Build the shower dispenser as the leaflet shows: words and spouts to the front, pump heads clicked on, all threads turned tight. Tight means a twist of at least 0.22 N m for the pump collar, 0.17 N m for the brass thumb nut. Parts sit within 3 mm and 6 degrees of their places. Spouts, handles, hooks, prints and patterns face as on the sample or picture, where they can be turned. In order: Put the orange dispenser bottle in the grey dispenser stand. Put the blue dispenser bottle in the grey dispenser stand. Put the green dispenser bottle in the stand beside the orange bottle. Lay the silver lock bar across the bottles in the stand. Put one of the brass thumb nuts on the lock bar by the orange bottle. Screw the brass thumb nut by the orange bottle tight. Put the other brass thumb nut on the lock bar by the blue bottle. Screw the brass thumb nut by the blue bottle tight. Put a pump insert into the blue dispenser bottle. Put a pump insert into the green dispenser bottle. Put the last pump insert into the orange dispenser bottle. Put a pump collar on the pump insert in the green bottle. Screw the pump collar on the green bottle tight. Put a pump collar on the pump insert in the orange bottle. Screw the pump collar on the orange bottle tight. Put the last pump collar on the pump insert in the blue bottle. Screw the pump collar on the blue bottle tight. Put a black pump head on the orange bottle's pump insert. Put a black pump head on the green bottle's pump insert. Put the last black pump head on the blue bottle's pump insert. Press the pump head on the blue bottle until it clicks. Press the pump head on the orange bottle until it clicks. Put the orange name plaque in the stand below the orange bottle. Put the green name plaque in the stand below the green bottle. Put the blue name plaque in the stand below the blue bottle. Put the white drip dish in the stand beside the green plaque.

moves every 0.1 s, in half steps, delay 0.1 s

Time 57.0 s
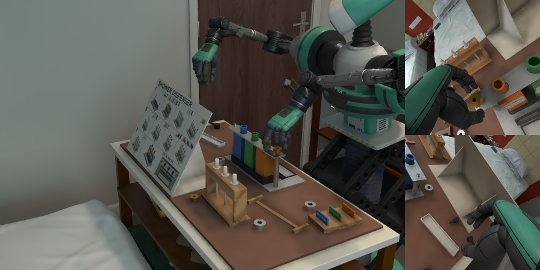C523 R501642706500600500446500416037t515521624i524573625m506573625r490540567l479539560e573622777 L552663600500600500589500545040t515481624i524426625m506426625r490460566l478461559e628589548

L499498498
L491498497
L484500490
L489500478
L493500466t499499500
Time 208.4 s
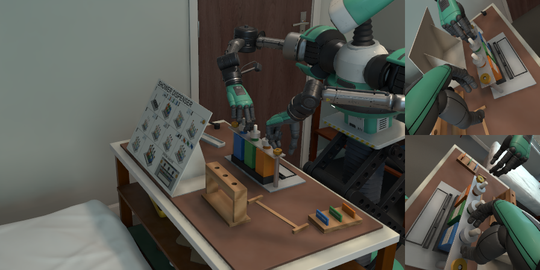C523 R531661643500600501548501412042t515518624i524575625m507575625r490540566l479539560e537613742 L554656586501600500560500420042t515482624i524425625m507425625r490460566l479461559e646608539

R501500502500480500500i500495500m500495500
R501498502t500504500i500495500m500495500
R501500502500504500500t500504500i500495500m500495500
R500500500500524500500t500504500i500495500m500494500
R500502500500546500500t500504500i500499500m500500499
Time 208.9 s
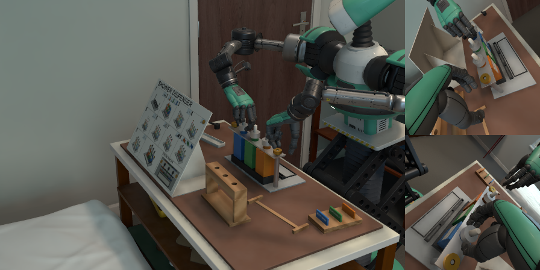C523 R531661643500600500559500419029t515524624i524568626m507568626r490540566l479539560e537613742 L554656586501600500560500420042t515482624i524425625m507425625r490460566l478461559e646608539

R501502502500558500500t500505499i500497499m499496498e520490538
R499500503500560500500t503520495i499490497m499489496r500500498l500501498
R498500501500560500500t505532488i498483495m499481493r500500497l501500497
R498500501499560503500t507536485i497481494m499478491r500500497l501501497
R496500501499562503500t508536484i496482494m498476490r500500497l501501497
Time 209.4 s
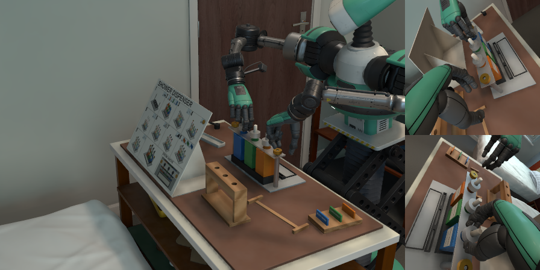C523 R531661643501600501509501400024t512528624i525564625m507569626r490540564l479539557e542611750 L554656586501600501560500420042t515482624i524425625m507425625r490460566l479461559e646608539

R496500501500560500500t510536484i496483494r500500497e508488512
R494498502500540500500t513536484r500500497l500500498
Rr500500497l500500498
Rt517536484m500475489l500500498
Rt518536484r500501497l500501498
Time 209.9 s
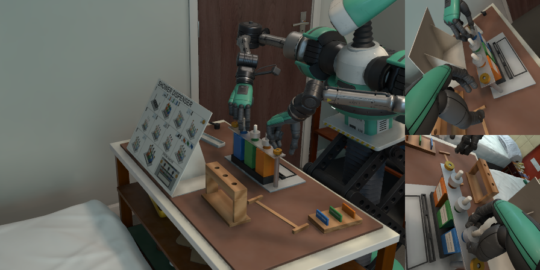C523 R532661643501600500476500403022t506529623i524563625m505569626r490540559l479540554e543609751 L555656585501600501560500420042t515482624i524425625m507425625r490460566l478461559e646608539

Rt515530489i497487496m499480492
Rt505512497i499495498m498492497r500500501l501500500
Rt499500500i499500500m499500500l500499501
Rt500499500i500501500m499501500
Rt500498500i499502500m499501500
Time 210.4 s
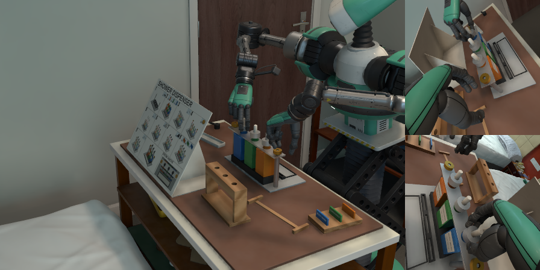C523 R532661643500600500476500403026t506527623i525564625m506571626r490541559l478540553e543609751 L554656585501600501560500420042t515482624i524425625m507425625r490460566l479461559e646608539

Rt501498500i499502500m499501500
Rt502494500i499505500m500504500r500500501l500500501
Rt505491501i499511500m500508499r500500502l501499502
Rt506493501i499512500m500506499r500498503l501498503
Rt505497501i499508500m500501500r500498503
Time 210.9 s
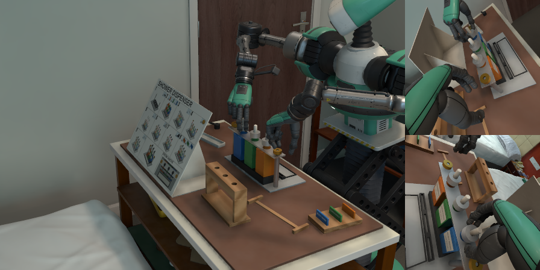C523 R531661643500600500475500403043t511519624i524575625m506579625r490540561l479539555e543609751 L554656586501600500560500420042t515482624i524425625m507425625r490460566l479461559e646608539

Rt504499500i500501500m500497500r500500502l500500502
Ri500498500r500500502l500500502
hold
Rt501500500r500500502l500500502
R500498500t501502500i500498500m501497500r499501502l500501502
Rt500505500i500495500m501495500
R500500500m500495500r500501501
